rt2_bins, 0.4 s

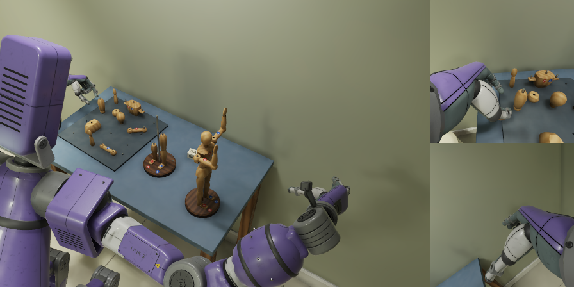R 311 -695 359, 67 47 -57, 57 -82 0, 96, tips 15 -12 123, 21 106 124, 4 106 125, -13 107 122. L 681 209 70, -6 -59 -81, -100 9 1, 22, tips 15 -22 124, 15 -73 125, 6 -44 74, -10 -40 66. Base. Camera -340 -616 1094, 68 19 -71, 33 -94 6

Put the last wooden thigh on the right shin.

0 128 128 128 128 128 128 0 128 128 128 128 128 128 128 128 128 128 128 128 127 123 125 128 128 128 197 128 128 128 128 128 128 128 128 128 128 128 128 128 128 128
